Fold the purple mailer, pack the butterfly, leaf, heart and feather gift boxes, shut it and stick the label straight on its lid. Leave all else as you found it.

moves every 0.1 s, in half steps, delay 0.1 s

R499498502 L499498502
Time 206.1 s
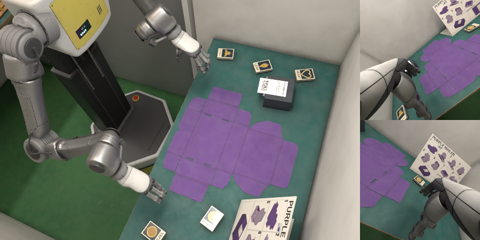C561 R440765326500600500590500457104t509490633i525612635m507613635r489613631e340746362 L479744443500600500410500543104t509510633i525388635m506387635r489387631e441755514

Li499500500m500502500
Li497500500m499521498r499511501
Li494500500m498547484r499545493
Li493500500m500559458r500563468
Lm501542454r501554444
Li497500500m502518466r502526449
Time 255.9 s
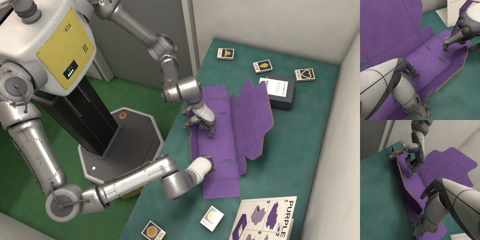C561 R487785345511599508563486576041t513511629i516590631m507547580r489543572e383728304 L482786389457588481410460516062t510503634i516396636m507453580r489456571e445759481

R478504422507530513500t500502497i500499497m500499500r499500500e469484478
R480514429507528511500t501501495i500499495m500500501r500500501
R484530443506522508500i500502495
R490530463503514505500t500501497i500498496 Li498484495
R497516484t500502497i500497497
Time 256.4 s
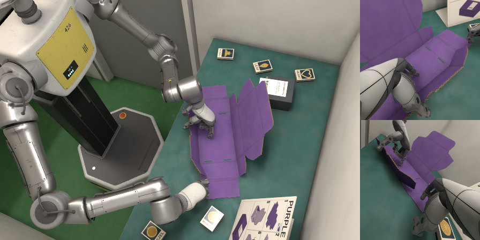C561 R481789325504599514581489558033t514517625i516584626m507547580r489543571e375726299 L482786389457588481410460516062t510503634i516396636m507453580r489456571e445759480

R501504498499502502500
Rt500502501i500498500 Li498483494
Rt500506501i501493498m500500497r500500497
Rt500501500i500500499m500499500r499500500 Li498483494
Ri500502500m500500501r500500501 Li498482494
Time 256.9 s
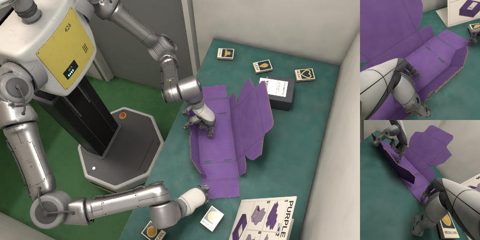C561 R481791323503599514583490555027t515520623i517580623m507547580r489543571e375726299 L482786389457588481410460516062t510503634i516396636m507453580r489456571e445759480

hold
hold
R505456512t500497501i500503501
R509416524t500498501i500502501
R513412538502508501500t499496503i499504503
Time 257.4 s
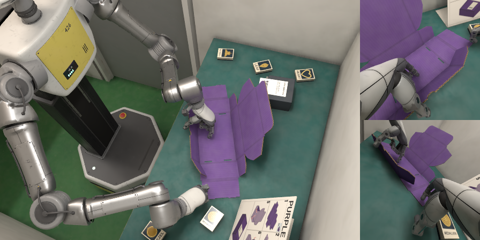C561 R481788324503599514583490555029t515520622i517582624m507547581r489543572e374725298 L482786389457588481410460516062t510503634i516396636m507453580r489456571e445759480

R522432551507516504500t500498501i500502501 Li498481494
R536458566512526508500t499496504i500504504
R548476582515536511500t500499501i500501501
R551486591515542511500t499495504i500503504
R548490593515542511500t500499501i500500501
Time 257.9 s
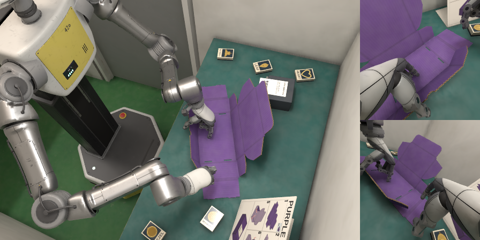C561 R488772338501598521592491538036t513515626i516587628m507547581r489543572e380723299 L482786389457588481410460516062t510503634i516396636m507453580r489456571e445759480

R547494590515542511500t499497503i500503504 Li497481493
R543500583515538511500t500500501i500501500
R532530566510528507500t500499501i500503502 Li497481492
R515562547505516504500t500498501
R502580528 Li498480492
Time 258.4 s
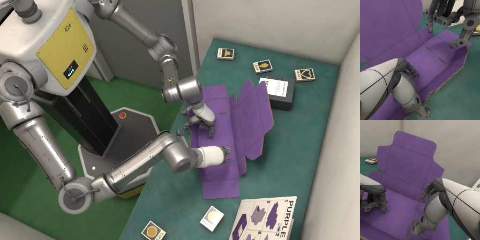C561 R500772361500594533600498504040t513513629i516590630m507547581r489543572e391734313 L482786389457588481410460517062t510503634i516396636m507453580r489456571e445759480

R493584517
R489566509
R484544503 Li497481494
R477522499e479510493
R473508500500502500500e476506488
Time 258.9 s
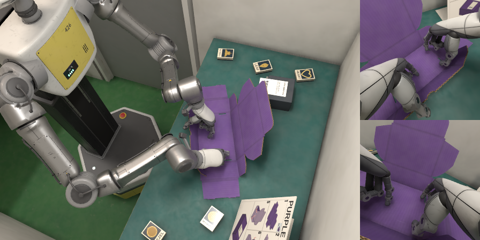C561 R498790365501594534600499501043t512511630i516591632m507547581r489543572e388743319 L482786389457588481410459517063t510503634i516395634m507453580r489456571e445759480

R471502499500510500500
R471500499500518500500 Li497481494
R470502501500524500500 Li498482495
R470504503500524500500t499492500 Li498483495
R469504505500524500500t498490500 Lt501495501i498484495
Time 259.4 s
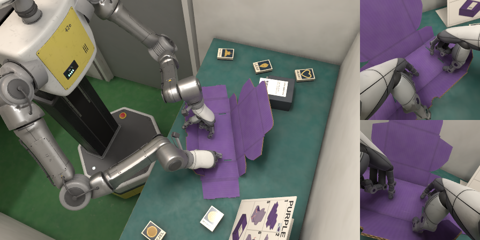C561 R491791364505594534599498490035t514518630i516591632m507547581r489543572e380748318 L482786389457588481410460516067t509507633i516394635m507453580r489456571e445759480

R471504506500524500500t498487501 Lt500498500
R469508505500524500500t497485501
R471508506500522500500t497484501 Lt500501500
R482504505500514500500t498487500
Rt499492500
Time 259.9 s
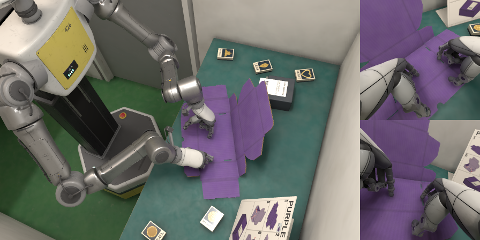C561 R484791365512594532595498469044t512509630i516591632m507547581r489543572e371757324 L482786389457588481410460517062t510502633i516395636m507453580r489456571e445759480

Rt499497500 Li498483494
Rt500499500
Rt500502500
Rt501503500
R504484501t501505500 L501496504i498482493
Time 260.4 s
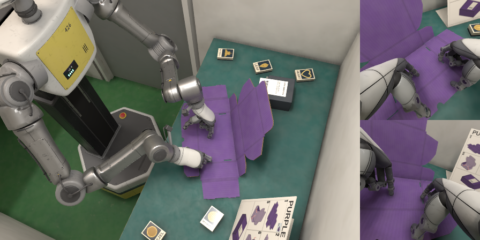C561 R483791365513594532594498467050t511504630i516591632m507547581r489543572e371757324 L482786389457588481410460516063t510503634i516396636m507453580r489456571e445759480

R508458502t501505499 L501470504
R510442503 L505456506501508503500
R505436504t500503500i500499500 L506460508499522496500i501510504
R506442500e526474483 L511478512499536489500i502515506
R514448494499500497500t501503499i500499499 L515492513498546485500i502514505
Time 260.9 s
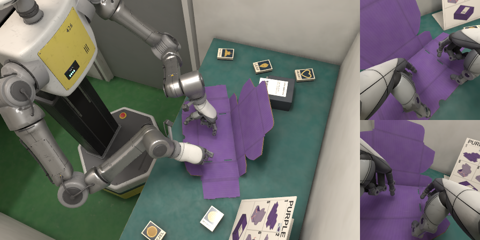C561 R485779365513594532594498467043t512510630i516591632m507547581r489543572e374754322 L484779391456589486412460525069t510503634i515384632m507453580r489456571e448757480

R526470483495498494500t500504499i500498500m500500499r500500499 L518502516498550485500i501507502
R537492470492496491500t500501500i500500499 L520504517498552485500i500503501
R544508459488496490500t500502499i500498499 L518504516498552485500
R547514456487496488500t500506499i500494499m500500499r500500499 L516504516497550484500
R547516456490496486500t500501498i500498498m500500501r500500501 L518504516497550484500
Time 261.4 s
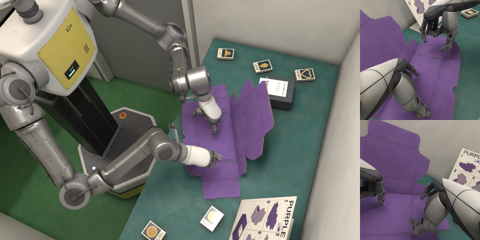C561 R494775357518595526595490470039t513513629i516589630m507547580r489543571e380750319 L489780395468595504429473564063t510503634i516395636m507453580r489456571e455751488

R548516454490496486500t500503498i500499500r500500501 L518504516498550485500
R548516452488494486500t500508499i501492499m500500499r500500499 L518504516498550485500
R550518455488494486500t500499499i500500498m500499500r499500500 L515504517497550484500
R548518454488496486500t501500496i500499495r499500500 L515504517497552484500
R547516456488496486500t500498496i499502495m500500501r500500501e527490508 L517504518498552485500
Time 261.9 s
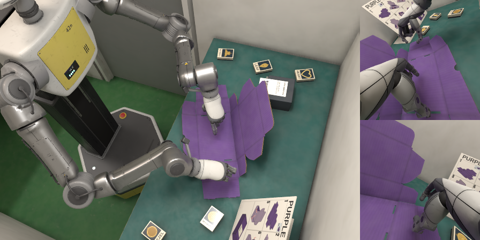C561 R508780344528594518594476476030t514519627i517583628m507547580r489543571e384747320 L495781400486598513463482591063t510503634i516395636m507453580r489456571e461745496

R546520460490496486500t501501496i500498496 L517506518498548485500
R540530464491498489500t500502498 L514508517498546487500
R530546478494498492500t500501502i501497499 L508516513497534489500
R519558493t499498502i500499500 L506526508498520493500
R508556502t500501500 L501526504
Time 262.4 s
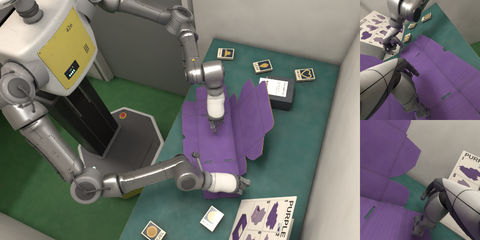C561 R520791335536593512592467482030t514518624i517581623m507547581r489543571e391747325 L500786404505599514500486599063t510503634i516395636m507453580r489456571e464739501

R499540502t500505499i500496499m500500499r500500499 L497516501500502500500
R494542500t500501500i500501500m500500499r500499500 L500510500
R496544499m500499500r500499500 L503510499
R496544499i500502501m500500501r500500501 L505512497
R492544500t499495503r500501500 L505512497
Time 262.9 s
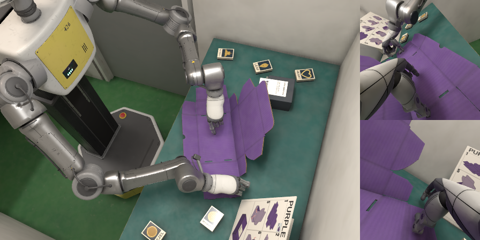C561 R519793335535593512593468482024t516524620i517581623m507547580r489543571e391748326 L499788404505599514501486599063t510503634i516395636m507453580r489456571e463740501

R482542498499502496500t499493503 L503508499
R471540497t498491504
R464538493502504494500t498486504
R459538491502506492500t497480503
R454536488502508494500t496474503
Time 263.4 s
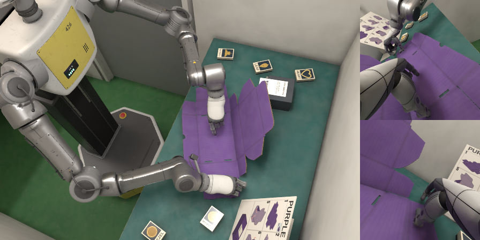C561 R514793335534593512593469480012t517536621i517581624m507547581r489544571e386750324 L500789404505599513501487599063t510503634i517394636m507453580r489456571e463741501

R452536487502508494500t495471502
R454536488502508494500t495468501
R454536488503506497500t495466500
R453536489503506497500t494465500e454528507
R452536491501506496500t495466500 Li499501499
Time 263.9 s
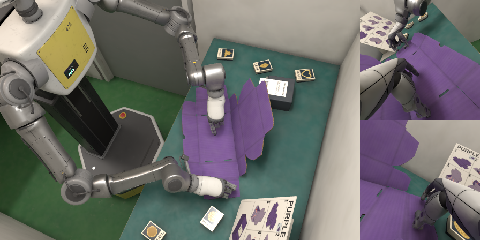C561 R506793333535593512592469474019t516529621i517581624m507547581r489544571e379753324 L500789404505599513501487599063t510503634i516394636m507453580r489456571e463741501

R452538493501506496500t495467501
R454538494503508497500
R453538496503508499500t495469501
R453538498501506498500 Li500501501
R461534496501506498500
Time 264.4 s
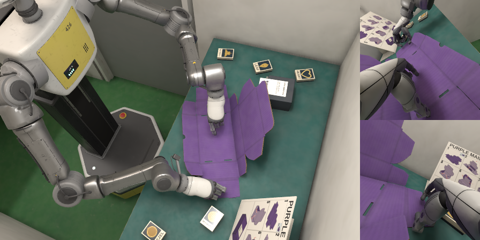C561 R497793332535593511590470469022t516526620i517581624m507547581r489544571e370756323 L500790404505599513501487599063t510503634i516394634m507453580r489456571e463741501

R475530492503506497500t495469502
R490504491t495469502 Li500502500
R501468490501502498500t495469502
R506460494
R505470497t501504501
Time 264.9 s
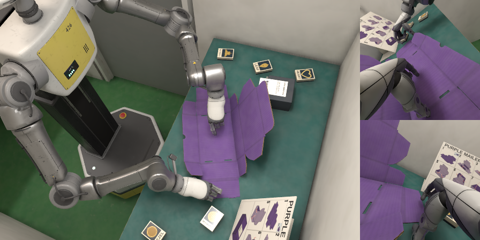C561 R495789330535593511589470465050t511498622i517581624m507547581r489544571e366757322 L500789403505599513501487599062t510503634i516396635m507453580r489456571e463741501

R499490502t503520501 Li500499500
Rt504522500 Li500499501
Rt503515499
hold
hold
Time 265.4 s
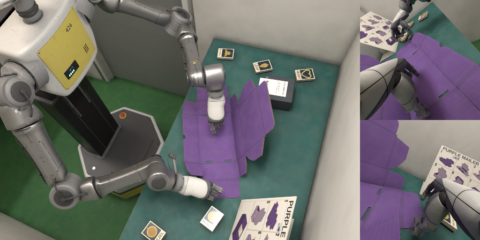C561 R495787331536592511589469465030t514518623i517581624m507547581r489544571e367756321 L500789404505599513501487599063t510503634i516395636m507453580r489456571e463741501

R498498499t500501500
hold
hold
R531496508500490521500 L497498501
R564494516500482540500 L497494501i501500499
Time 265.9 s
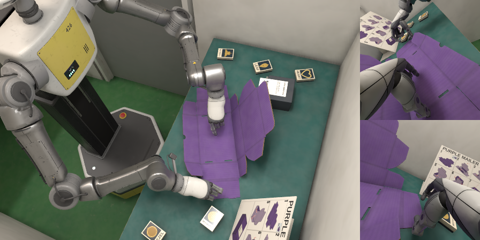C561 R497787331531594512591474468028t515519623i517581624m507547581r489544571e371753319 L500789404505599513501487599063t510503634i516395636m507453580r489456571e463741501

R581488517500478548500 L499492502
R576490518497478549500 L499492502
R568490517498480546500 L497490503
R562496517499482537500 L497488503
R546512514500488521500 L497488501
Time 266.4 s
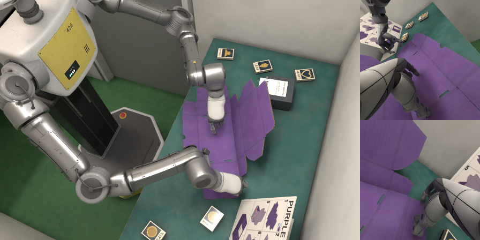C561 R514787335491599514598511485028t515520623i517581624m507547581r489544571e402732320 L500788404505599514501486599063t510503634i517395635m507453580r489456571e464740501

R529528509500496508500 L498490499
R510536501 L498490499
R498528499 L498490499
R489516501 L498490499
R484504499 L497490501
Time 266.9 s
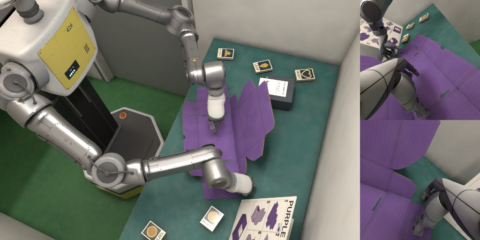C561 R519794336483598513598518488028t515520623i517581624m507547581r489544571e415727330 L500785404505599514501486599063t510503634i517395635m507453580r489456571e464739501

R471500497 L497492501
R459498498500504500500e467512471
R453498498499508502500i499501500e464512468
R454498498499508502500
R456500501499508502500
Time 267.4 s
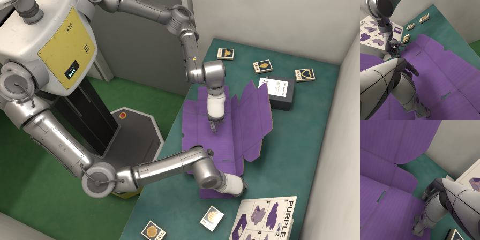C561 R511794335484598513597518484029t515520623i516581624m507547581r489544571e407731323 L500784404505599514501486599063t510503634i517395635m507453580r489456571e465739501

R456500501497508501500
R456498501497508501500
R455498503499508502500i500499500
R455500505499508502500
R456500505499508502500
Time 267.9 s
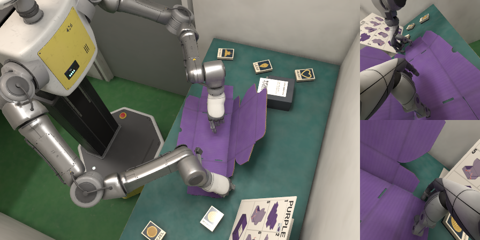C561 R499793335484598512595518477029t515520623i516582624m507547581r489544571e396735317 L500784404505599514501486599063t510503634i517395635m507453580r489456571e465739501

R456500507499508502500
R456500507499508502500
R457498510499508504500
R462498509499508504500
R482496505499506502500
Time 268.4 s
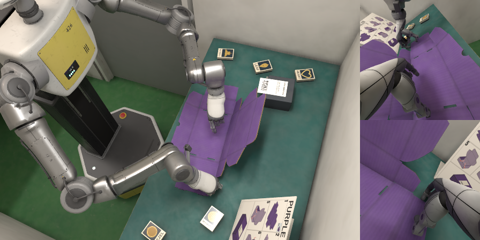C561 R488793337484598513593519469028t515520623i516581623m507547581r489544571e387739314 L500784404505599514501486599063t510503634i517395635m507453580r489456571e465739501

R500488500
R509460499
R507438498e519470487
R502454501e514476490
R499480502
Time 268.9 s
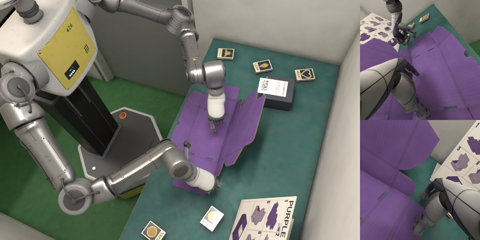C561 R488785337484598513592519467028t515520623i517581623m507547581r489544571e387737312 L500784404505599514501486599063t510503634i517395635m507453580r489456571e465739501

hold
hold
hold
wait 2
L496496501
hold
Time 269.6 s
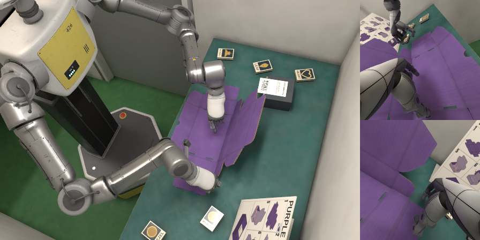C561 R488784337484598513592520467028t515520623i517581623m507547581r489544571e388735311 L500784404505599514501486599063t510503634i517395635m507453580r489456571e465739501

hold
hold
R466490527502486486500 L494502506501506503500
R433480552506470473500 L488504511501512504500
R415474564509462465500 L483502514501514504500
R415474565509462465500 L483502514501514504500
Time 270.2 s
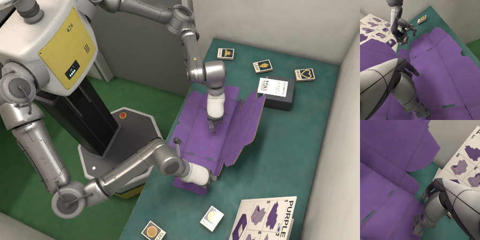C561 R482783342492599513597511477028t515520623i516581623m507547581r489544571e378738308 L499785405504599514505486599063t510503634i517395635m507453580r489456571e465738502

R416478566510462468500 L488506513501514504500
R421480565510462468500 L491510510501512504500
R423480564508464467500 L493516508501508504500
R426482563506468466500 L494520506499504502500
R439492562499476468500 L495524503500502500500
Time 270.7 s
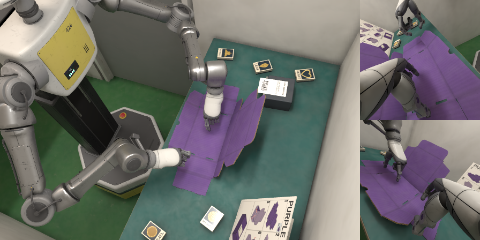C561 R462776359517596521598481511028t515520623i517581623m507547581r489544571e351743304 L496787408501599514517485598063t510503634i517395635m507453580r489456571e465738504

R456504562491490470500 L497526501
R473518559484504470500 L499522504
R486528557478514470500
R498536554474522471500
R502538553472528470500 L499520504i500498500
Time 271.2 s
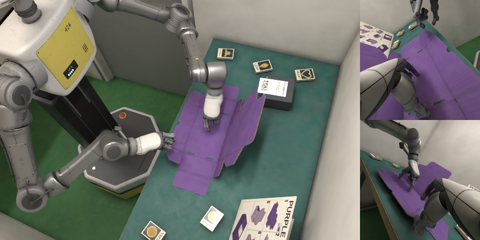C561 R452778374542590513588456520028t515520623i517581623m507547581r489544571e333760322 L495790407501599511518489598062t510503634i516396635m507453580r489456571e464739504

R502540553470530470500e449576696 Li499497500
R505538550471528472500e456550694
R523530526480516483500e491526629 Li499497500
R542518501e528512544 Li499497500
R547498483e547506490
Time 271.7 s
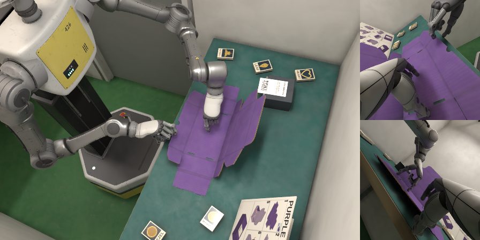C561 R455787385561577481579441514028t515520623i517581623m507547581r489544571e323777367 L495790408501599510518490598063t510503634i516395635m507453580r489456571e464739504

R546480481501500503500e556502469
R545466483505502512500e576496446
R547462483508502521500e597490432 L497518501i499496499
R552470483510500528500t500501499e606486437 L497514497522498496500i499496499
R557480480509498530500t500502499 L496510492533496494500
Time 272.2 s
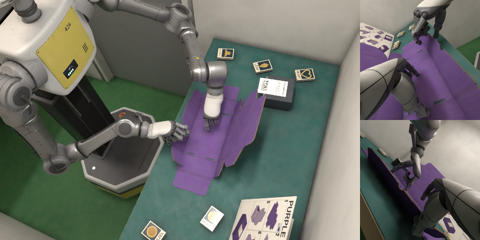C561 R467782381555582482584447512030t514518623i517581623m507547581r489544571e341777357 L495790408501599510518490598063t510503634i516396636m507453580r489456571e464739504

R554492481508498528500t501503499 L494508492538494493500i500496499
R550502480507500523500t501505500 L494508494540494494500
R545510485506500521500t501506500 L495510494542496494500i500495498
R537514489505500516500t502510500 L493510496539492495500i503496499
R526512491503500509500t502512500 L488514498532478504500
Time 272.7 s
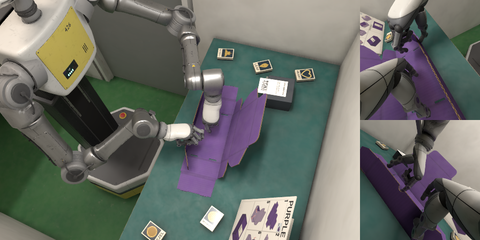C561 R479781377533594489594468509035t514513622i517581623m507547581r489544571e364772348 L495787405505594534514465593063t510503634i512395635m507453580r489456571e469734492

Rt502513499 L484516503524462512500i506496500
Rt503515499 L481518507516452516500
Rt503516499 L481520509514450515500i507495500
Rt503517499 L481520507512450516500i508495500
Rt503518498 L481522507509450518500i508496500
